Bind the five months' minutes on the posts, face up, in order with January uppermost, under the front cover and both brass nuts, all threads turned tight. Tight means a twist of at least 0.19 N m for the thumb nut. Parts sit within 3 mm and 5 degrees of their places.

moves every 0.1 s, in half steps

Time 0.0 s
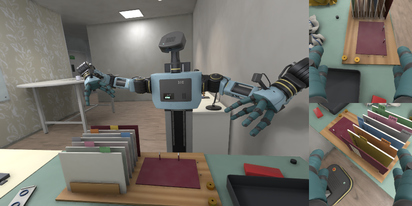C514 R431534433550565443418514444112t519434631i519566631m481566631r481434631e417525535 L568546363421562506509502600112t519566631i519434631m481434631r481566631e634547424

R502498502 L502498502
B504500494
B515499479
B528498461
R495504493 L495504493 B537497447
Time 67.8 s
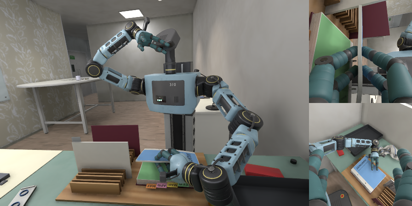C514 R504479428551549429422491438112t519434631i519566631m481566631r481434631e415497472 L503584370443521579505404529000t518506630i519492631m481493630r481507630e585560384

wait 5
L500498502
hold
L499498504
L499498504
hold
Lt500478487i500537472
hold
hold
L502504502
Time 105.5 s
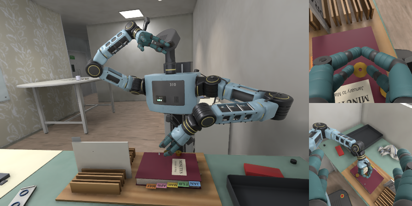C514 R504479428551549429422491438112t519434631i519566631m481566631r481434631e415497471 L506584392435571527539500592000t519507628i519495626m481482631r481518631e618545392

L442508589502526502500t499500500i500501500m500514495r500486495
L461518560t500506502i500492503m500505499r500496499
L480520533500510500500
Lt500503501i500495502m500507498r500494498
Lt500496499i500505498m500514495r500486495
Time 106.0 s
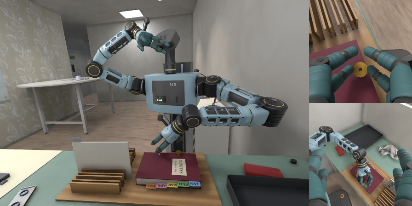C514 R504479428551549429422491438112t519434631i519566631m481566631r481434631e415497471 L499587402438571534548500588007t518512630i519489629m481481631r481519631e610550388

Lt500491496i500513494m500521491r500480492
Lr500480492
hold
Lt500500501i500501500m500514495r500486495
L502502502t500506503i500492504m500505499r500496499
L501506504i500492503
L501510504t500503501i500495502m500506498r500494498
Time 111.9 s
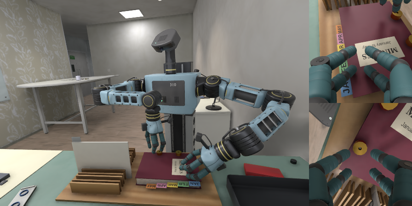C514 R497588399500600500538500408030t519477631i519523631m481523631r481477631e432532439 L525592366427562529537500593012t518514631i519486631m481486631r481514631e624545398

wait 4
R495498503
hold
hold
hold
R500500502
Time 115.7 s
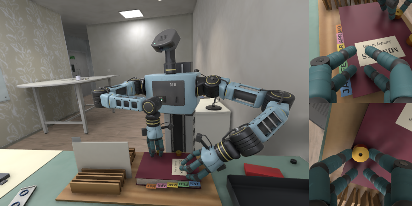C514 R497595400500600499527499404020t519482631i519518632m481510629r481490629e431536439 L525592366427562529537500593012t518514631i519486631m481486631r481514631e624545398

Rt500530481i500457468m500464472r500536472
R499498504500508500500i500457468
R498496510500550500500t500533480i500455466m500469475r500531475 L499506504
R499496518500598500500t500533481
R502496525500638498500
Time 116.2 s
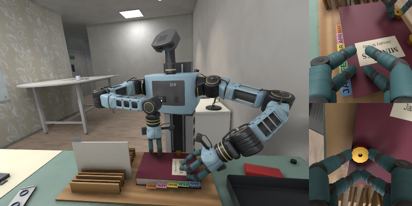C514 R497595401500600499498499400018t518483630i519517631m481505626r481495626e431536439 L525592366427562529537500593012t518514631i519486631m481486631r481514631e624545398

R506496525500658498500
R512496524500664498500
R517498521500668498500 Lr500503501
R521498518500668498500
R524498512500668498500 L498504502
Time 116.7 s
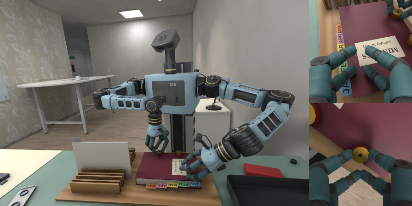C514 R500595405500600500410500456018t518483630i519517631m481505626r481495626e431538439 L525592366427562529537500593012t518514631i519486631m481486631r481514631e624545398

R525496506500668498500
R526496501500668500500
R525496494500668500500 L499506504
R522498490500670500500
R521498485498670498500 L499504504
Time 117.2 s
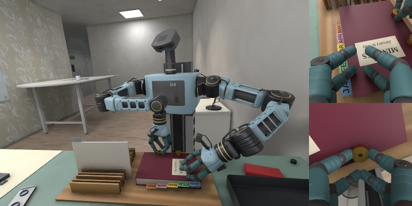C514 R504595405499600500415499552018t518483630i519517631m481505626r481495626e435540437 L525592366427562529537500593012t518514631i519486631m481486631r481514631e624545398

R516496480498670500500 Lr500503501
R510496477498668500500 L499506504m500499501
R504496476498668500500
R500496476498668500500 L499504504
R494496477498668500500
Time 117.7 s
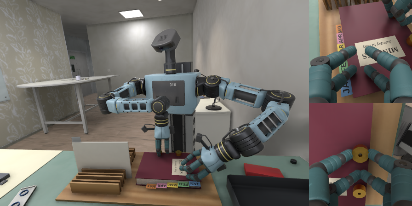C514 R506595400500600500511500599018t518483630i519517631m481505626r481495626e438543436 L525592366427562529536500593012t518514631i519486631m481486631r481514631e624545398

R487496480500668500500
R483498483500660500500t500525488i500463477m500476483r500525483
R486496489500618500500t500509497i500486495m500491496r500509496
R491496494500570502500t500499500i500501500m500501500r500499500
Rt500497500i500503500m500503500r500497500
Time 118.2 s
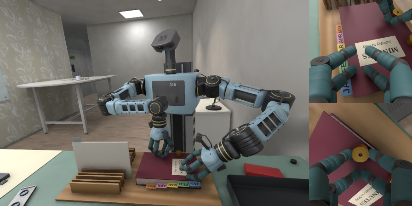C514 R504595397500600500587500550022t518481631i519519632m481507627r481493627e438545436 L525592366427562529537500593012t518514631i519486631m481487631r481514631e624545398

Rt500496500i500504500m500504500r500496500 L499506504
Lm500498501
Rm500504500r500496500
Rm500509502r500491502
Rt500499500i500501499m500511503r500489503
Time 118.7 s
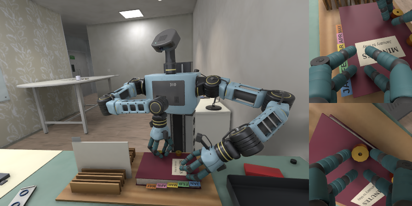C514 R504595397500600500588500547028t518478631i519522631m481514628r481486628e439545436 L525592366427562529537500593012t518514631i519486631m481486631r481514631e624545398

Rm500510504r500490504 Lm500498500
R500500502498492500500i500501500m500507503
R505498507500452500500r500496501 L499504504
R510496512500406500500 Lm500498501
R513494519500368500500m500502500r500498500 Lm500498501
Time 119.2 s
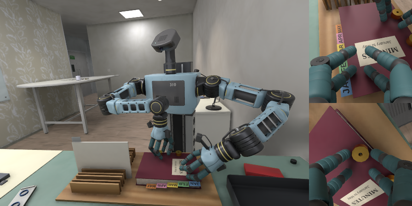C514 R505595398500600500571500570030t518477631i519524631m481522631r481477631e439544436 L525592366427562529537500593012t518514631i519486631m481486631r481514631e624545398

R512494522500350500500
R508496526500342500500
R503498527500338500500
R497500528500338500500
R493500527500338500500
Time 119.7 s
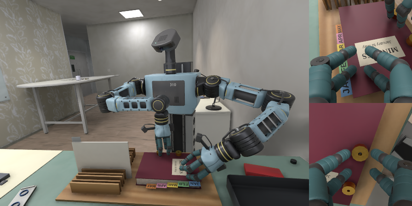C514 R506594402500600500475500597030t518477631i519524631m481524631r481477631e438541436 L525592366427562529537500593012t518514631i519486631m481486631r481514631e624545398

R488500524500338500500 L499506504r500503502
R484500522500338500500
R479498517500338500500
R476498512500338500500
R475500506500338500500 L498506502r500504501
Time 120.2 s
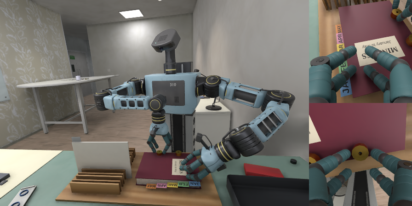C514 R503594406500600499403500523030t518477631i519524631m481524631r481477631e434539438 L526592366427562529537500593012t518514631i519486631m481486631r481513631e624545398

R473500501500338500500 L498504502
R474500495500338502500 Lr500505501
R475500492500338502500
R480498486500338502500
R483498483500338500500
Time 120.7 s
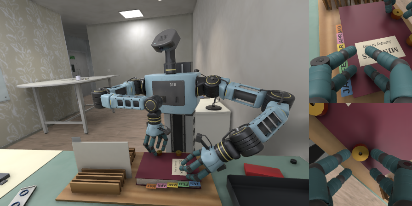C514 R498594404500600500434500425030t518477631i519524631m481524631r481477631e431537440 L525592366427562529537500593012t518514631i519486631m481486631r481514631e624545398

R487500480500338500500
R492502476500338500500 L499506504
R498502475500336500500
R502504478500344500500 Lm500497501
R503502484500384500500
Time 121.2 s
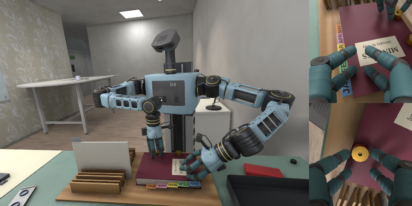C514 R497595399500600500533500406030t518477631i519524631m481524631r481477631e431535439 L525592366427562529537500593012t518514631i519486631m481486631r481514631e624545398

hold
hold
R500500500
L499504504
Lr500504502
Rt500505501i500494500m500495501r500505501
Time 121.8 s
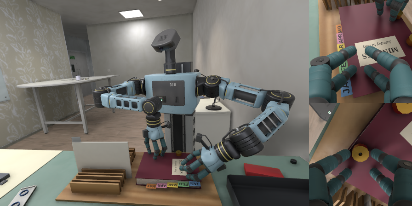C514 R497595398500600500552500414030t518477631i519524631m481524631r481477631e432535438 L525592366427562529537500593012t518514631i519486631m481486631r481514631e624545398

Rt500511501i500488500m500489501r500511501
Rt500511500m500488500r500511500
Rt500508496i500487495m500487495r500512495
Rt500519489i500469482m500473484r500526484
Rt500528483i500457469m500466474r500534474
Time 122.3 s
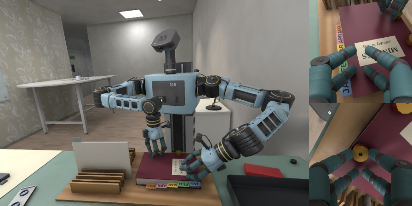C514 R497595398500600500552500414019t518482631i519518631m481506627r481494627e432535438 L525592366427562529537500593012t518514631i519486631m481486631r481514631e624545398

R500498502500508500500t500529483i500457469r500529478 Lm500497501
R496498510500550500500t500530483i500457468m500472477r500528478
R495498517500598500500i500457467
R496498524500636500500
R499498526500656500500 Lr500505501
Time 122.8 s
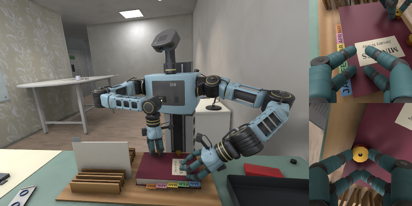C514 R497595400500600500515500401018t518483630i519517631m481504626r481495626e431536439 L525592366427562529537500593012t518514631i519486631m481486631r481514631e624545398

R505498527500664500500
R510498526500668500500
R516498523500668500500
R519498520500668498500 L499506504
R522498514500668498500
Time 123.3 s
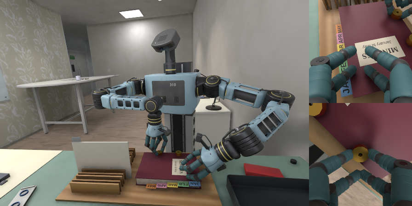C514 R499595405499600500419499442018t518483630i519517631m481504626r481495626e431537439 L525592366427562529537500593012t518514631i519486631m481486631r481514631e624545398

R525498508500670498500
R526496503500670500500
R525496496500670500500
R524498490498668500500
R521498485498668500500
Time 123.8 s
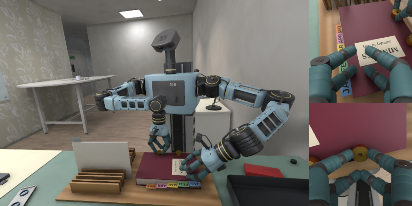C514 R504595405500600500412500548018t518483630i519517631m481504626r481495626e435540437 L525592366427562529537500593012t518514631i519486631m481486631r481514631e624545398

R516496480498668500500
R512496478498668500500 Lm500497502
R506496477498668500500
R500498476498668500500 Lr500505502
R494498477500668500500 L497504504
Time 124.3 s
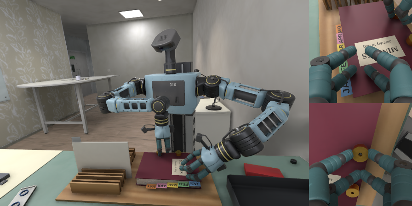C514 R506595401500600500505500600018t518483630i519517631m481504626r481495626e438542436 L525592366427562529536500593012t518514631i519486631m481486631r481515631e624545398

R490496478500668500500 Lm500497501
R483496481500670500500
R480496486498660500500t500523488i500464477m500478484r500523484 Lr500504501
R483496491498620500500t500508497i500486495m500492496r500508496 Lr500503501
Rt500499500i500501500m500501500r500499500 Lm500496501
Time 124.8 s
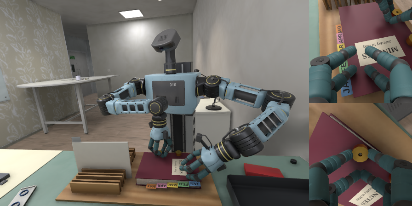C514 R504595397500600500590500544019t518482630i519517631m481505626r481495626e438545436 L525592366427562529537500593012t518514631i519486631m481486631r481515631e624545398

Rt500497500i500503500m500503500r500497500
Rt500496500i500504500m500504500r500496500
hold
Ri500503500m500504501r500496501 L499506504
Rm500509503r500491503 Lr500503501
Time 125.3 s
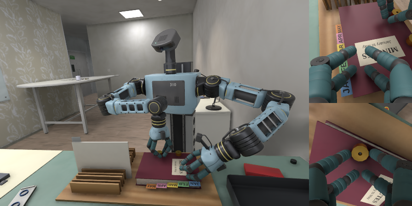C514 R503595396500600500595500531028t518478630i519522631m481510627r481490626e438545437 L525592366427562529537500593012t518514631i519486631m481486631r481515631e624545398

R500500502500492500500m500511504r500490504 Lr500502501
R507498505500452500500t500499501m500510503r500490503
R512496510500406500500m500507502r500493502
R516496515500368500500
R515496519500350500500m500503501
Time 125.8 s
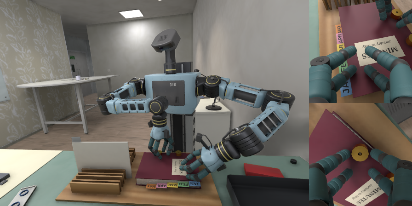C514 R504594397500600500577500564031t518476631i519523631m481522631r481478630e438544436 L525592366427562529537500593012t518514631i519486631m481486631r481514631e624545398

R512498522500344500500r500498501
R508498526500340500500
R501500527500338502500 Lm500497500
R497498526500338500500 L498504502
R492500525500338500500
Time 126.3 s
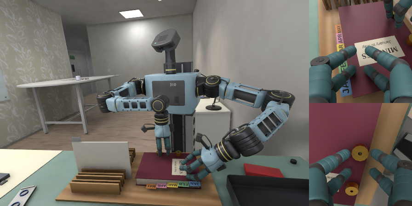C514 R506594401500600500492500600031t518476631i519523631m481523631r481476631e438541436 L525592366427562529537500593012t518514631i519486631m481485631r481514631e624545398

R488500524500340500500
R482500521500340500500 Lm500498501
R479498517500340500500
R476498512500338500500 Lm500499501
R475500506500338500500
